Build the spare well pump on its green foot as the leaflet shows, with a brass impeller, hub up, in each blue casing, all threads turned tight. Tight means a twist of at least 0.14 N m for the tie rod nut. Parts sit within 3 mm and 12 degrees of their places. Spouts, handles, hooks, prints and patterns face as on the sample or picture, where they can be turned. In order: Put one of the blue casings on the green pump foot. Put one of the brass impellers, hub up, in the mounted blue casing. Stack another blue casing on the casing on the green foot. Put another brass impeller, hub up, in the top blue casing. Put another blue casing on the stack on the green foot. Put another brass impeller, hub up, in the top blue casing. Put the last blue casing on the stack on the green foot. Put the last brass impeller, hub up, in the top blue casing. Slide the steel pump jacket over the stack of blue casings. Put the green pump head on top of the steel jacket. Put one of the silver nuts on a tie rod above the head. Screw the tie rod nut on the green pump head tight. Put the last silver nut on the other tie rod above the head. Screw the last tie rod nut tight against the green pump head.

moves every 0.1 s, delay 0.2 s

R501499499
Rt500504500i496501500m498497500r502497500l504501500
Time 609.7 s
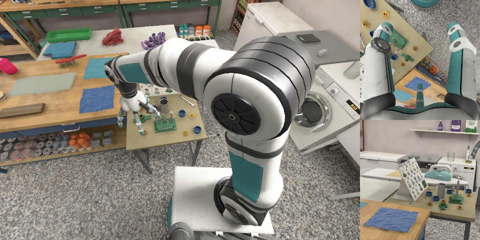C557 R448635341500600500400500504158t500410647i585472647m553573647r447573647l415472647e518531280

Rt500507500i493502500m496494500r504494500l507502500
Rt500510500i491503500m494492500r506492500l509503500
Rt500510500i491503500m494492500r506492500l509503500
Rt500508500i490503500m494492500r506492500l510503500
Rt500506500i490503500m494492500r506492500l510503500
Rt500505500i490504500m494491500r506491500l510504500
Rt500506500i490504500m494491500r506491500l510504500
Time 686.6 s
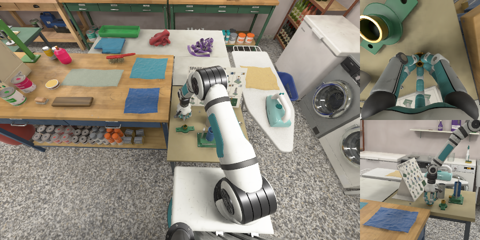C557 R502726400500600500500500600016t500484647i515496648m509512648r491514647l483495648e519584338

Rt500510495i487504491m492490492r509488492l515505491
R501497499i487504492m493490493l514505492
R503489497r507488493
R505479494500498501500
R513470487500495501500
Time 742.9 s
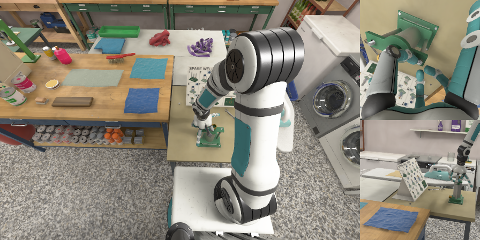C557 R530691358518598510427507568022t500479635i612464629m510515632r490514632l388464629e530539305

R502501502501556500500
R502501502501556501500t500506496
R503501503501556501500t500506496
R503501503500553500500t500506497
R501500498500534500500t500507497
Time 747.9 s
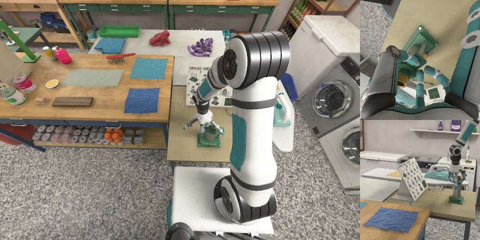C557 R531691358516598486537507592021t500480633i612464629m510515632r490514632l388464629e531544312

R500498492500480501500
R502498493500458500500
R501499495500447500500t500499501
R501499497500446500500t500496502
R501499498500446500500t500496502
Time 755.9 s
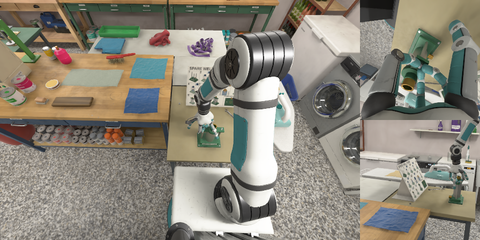C557 R531691355514598484550506586008t500488634i589471645m508508632r495511633l410471645e532543311

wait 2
Rt501521480r505479483
Rt501514488m491492491r503486490
Rt500502499m498499499r501497499
Rt500499500m500501500r500501500
hold
Rt500498500m501501500r500502500
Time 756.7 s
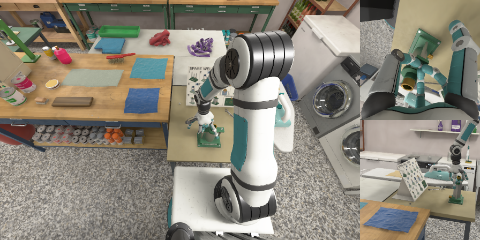C557 R531691355514598484550507587008t500488634i589471645m508508632r494511634l410471645e532543311

Rt500497500i502499499m501502500r499502500l498499499
Rt500496499i511496494m502504500r497503499l489496494
Rt500496499i516495491m502505500r496502499l487496492
Ri513496492l484495489
Rt500499499i511496492l488496491
Ri509497493m500501500l490497492
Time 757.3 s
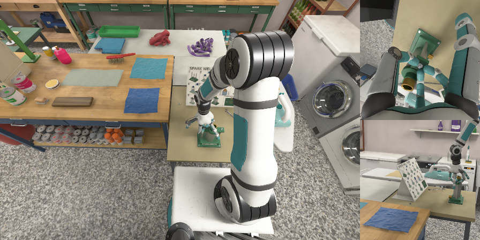C557 R531691355514598484550507586017t500483633i598468640m510512632r492514633l402468641e532543311

Ri507498494
Ri504499496l497499497
hold
hold
R501500498500483501500
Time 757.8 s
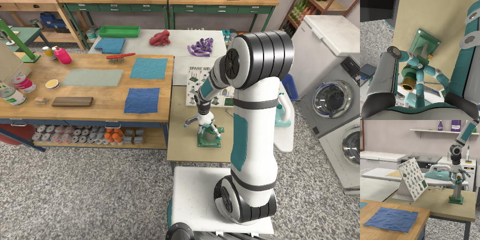C557 R531691355514598484550507586020t500482633i611464630m511514632r490515633l388464630e532543311

R501500498500465501500
R501500498501457500500
R501499498501456500500
R500499498500457500500
R501499498500457500500
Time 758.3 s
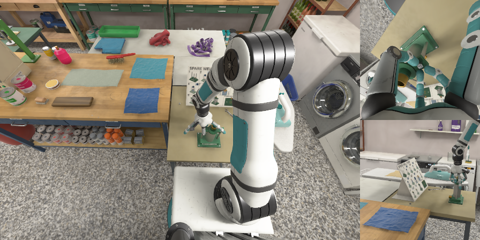C557 R531691355519598493503506600020t500482633i612464629m510514632r490515633l388464629e531542309

R501499498500457500500
R501500498500457500500
R501499499501457500500
R501499498501460500500
R501499498500475500500
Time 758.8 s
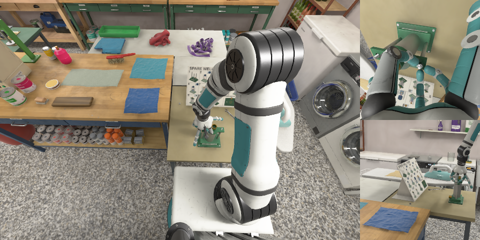C557 R531691355518598509430507571020t500482633i612464629m510514632r490515633l388464629e530539305

R501499499500491500500
hold
hold
Rt500502500m499499500r501498500
R502499499500501500500t500505500m497496500r503495500
R502499499500502500500
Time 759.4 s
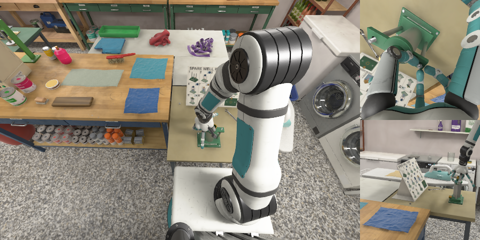C557 R531691355515598514412506547020t500482633i612464629m510514632r490515633l388464629e531538303

Rt500505500m497496500r503495499
R501499499500501500500t500505500m497496500r503495499
R501499499500501500500t500505500m497496500r500499500
R501500499t500504497m498497497r503496497l500500501
R501501499500502500500t500511489i498500502m493491490r507491490l504501503
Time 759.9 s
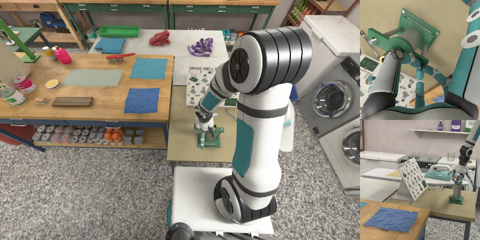C557 R531691355515598514413507549009t500488633i612464629m508510633r493510633l388464629e531538303

Rt500517482i496501503m490486484r511486484l506502505
R501500499500502500500t500519481i494502505m489485483r512485483l506502505
R501500499500504500500i494502505l506502505
R501501499500505500500i494502505l506502505
R501501499500506500500i494502504l506502504
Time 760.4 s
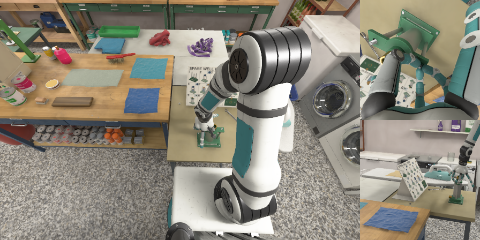C557 R531691355516598514414507551008t500488633i610464631m508510633r493509633l392465633e531538303

R501501499500507501500i494502504l506502504
R500501498500508501500i494502504m487485484l507502504
R500501498501509500500i495502503r510484484l507502504
R500502498500511500500i495502503m487486483l507502504
R500502498500512500500i495502503l506502503
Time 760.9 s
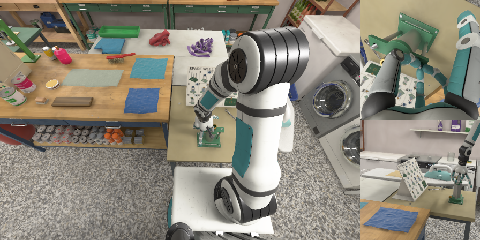C557 R531691355517598512421506560008t500488633i600467639m509510633r494510633l402468640e531538304

R500502499500512500500
R500502499500512500500i496501502m486486484l503501502
R500502499500512500500i496501502r508484485
R500502498500512500500
R500502498500508500500
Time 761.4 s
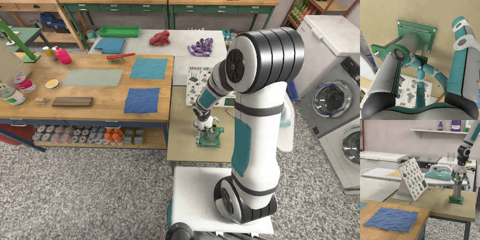C557 R531691355519598508434507575008t500488633i593470642m510509633r495510633l410471644e530539305

Rt500519480i498501502m484488484r507483485
hold
hold
R500502498500507501500
R500502498500513501500
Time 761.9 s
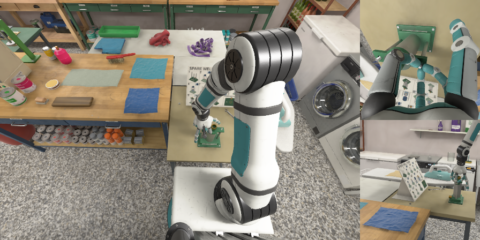C557 R531691355520598506443507582009t500488633i590471645m510508633r496511633l411471645e530540305

R500502499500516500500t501520480m485489485r506482485
R500502499500517500500
R501502499500517500500
R501502499500517500500
R501502498500517500500t501520479r505480485
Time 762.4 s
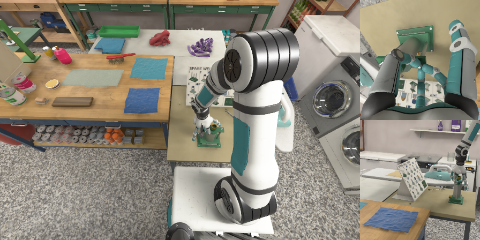C557 R531691355521598502458507590009t500488634i589471645m509508632r496511633l411471645e530540306

R501502498500516500500t501520479m484491486r504480485
R502502498500516500500
R502502498500517501500
R502502498500517501500
R502502498500516500500t501520478m483492486r503478484
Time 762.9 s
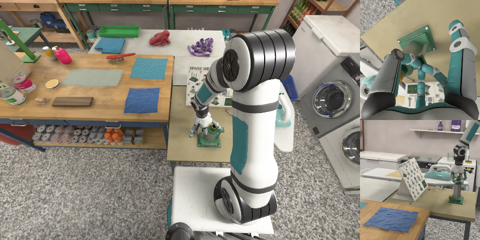C557 R531691355521598496488507599009t500488634i589471645m509507632r496512633l411471645e530541308

R502502498500510500500t501520478
R503502498500504500500t501520479m483493487r501477484
Rt501520479m484493488
Rt501520479
R501499499500500500500t502520478r500476483
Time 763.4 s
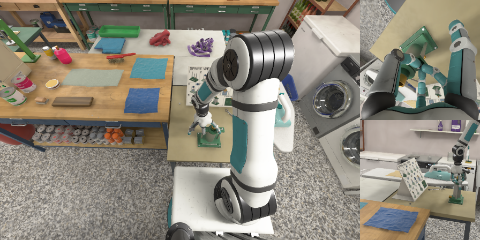C557 R531691355519598492508506599008t500488633i589471645m509507632r497513633l411471645e531542309

Rt502520478
Rt502520478m485494488
Rt502520478r500475483
R501499499500500500500t502520478m485494489
Rt502520478
Rt502520477m485495489
Rt502520477r499474482
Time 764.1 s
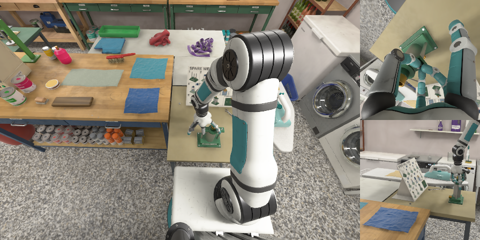C557 R530691355520598492507507600008t500488633i589471645m508507632r496513633l411471645e530542309

R501499499500500500500t502520477m486495490
Rt502521477
Rt502521477m486496490
Rt502521476
Rt502521476r499473481
Rt500513488m495496496r501484490
Rt500501499m503501502r499498499
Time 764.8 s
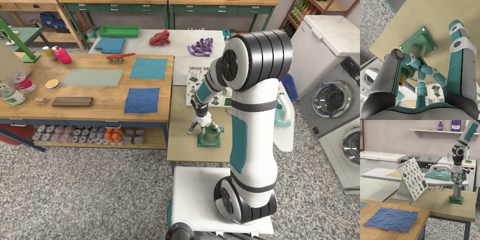C557 R530691355520598492506507600007t500488634i589471645m506508632r496513633l411471645e530542309

Rt500499500m504503503r499500500
Rm504504503r498501500
Rt500498500m502504502
Rm502503501r499501500
Rt500496500i511496493m502505501r497502500l489496493
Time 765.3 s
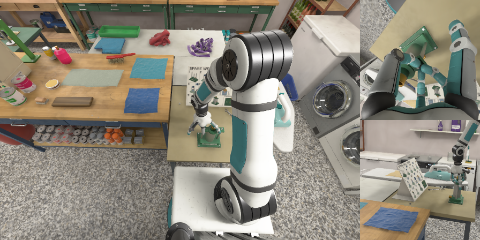C557 R530691355520598492507507600009t500488634i589471645m507506631r495513634l411471645e530542309

Rt500496499i513496492m502506500r496501499l487496492
Ri513496492m501505500l485495490
Ri512496492l486495490
Ri510497493r499500500l489496492
Ri508497493m500500501
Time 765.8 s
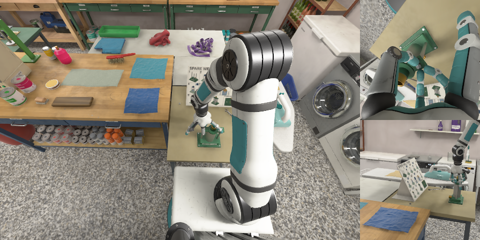C557 R530691355520598492507507600019t500483633i602467637m510514632r491515633l397466637e530542309

Rl498499498
Rl498500498
Ri503499497
R502497499500501500500t500497500m502502500r498502500
R504491498500502501500t500494500m504505500r496505500l497499497
R505483498500502501500t500491500m506508500r494507500
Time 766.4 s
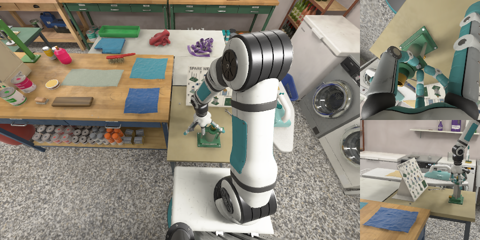C557 R530691355520598492507507600019t500482633i610464632m510514633r490515633l389464631e530542309

R503474498t500491500i503499497m506508500r494508500
R501471499
R501473499r498503500l498499498
R501479499
R501485499
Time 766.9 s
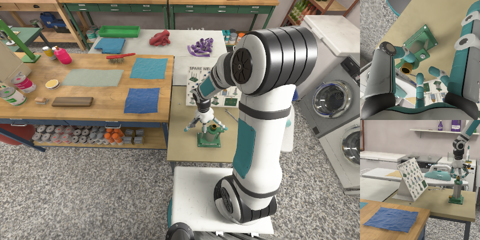C557 R531680355519598492509507599042t500471633i612464630m517523633r483524633l388464630e532537302

R501491500l500500499
R501495499
R501498499
hold
Rl498499498
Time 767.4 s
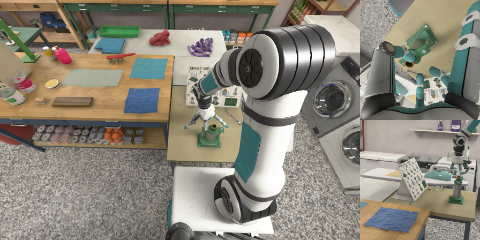C557 R531674355519598491509507599043t500470633i612464630m517524633r483524633l390464632e533534296

Rl498499498
hold
R501501499l496499496
R501507499e500508500
R501516499e500517499
R501522499l498499498e500523500
R501523499e500523501
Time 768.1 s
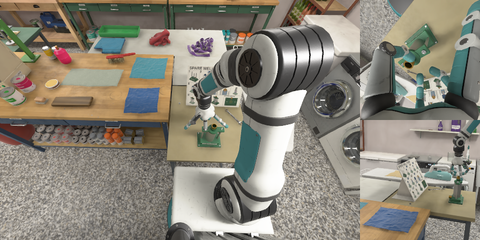C557 R531675355519598492509507599043t500470633i612464630m517524633r483524633l391465633e533533297

R501520499e500521499
R502514498l496499496e500516497
hold
hold
Rl498499498
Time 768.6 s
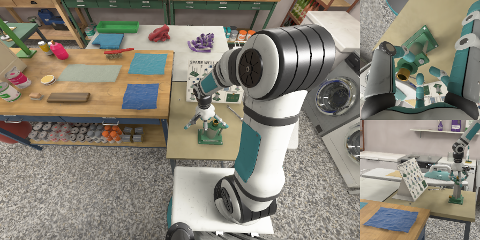C557 R531674355519598491509507599043t500470633i612464630m517524633r483524633l391464633e533534296

hold
hold
R497494506501503500500l496499496
R493489515502507500500
R489490526504511501500
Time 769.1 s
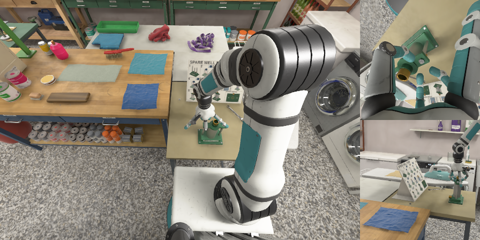C557 R531674355519598491509507599043t500470633i612464630m517524633r483524633l391464633e533534296

R486494533504515501500l498499498
R484496537504517501500
R483498539504517501500
R483501539505517501500l496499496
R482505539505518502500
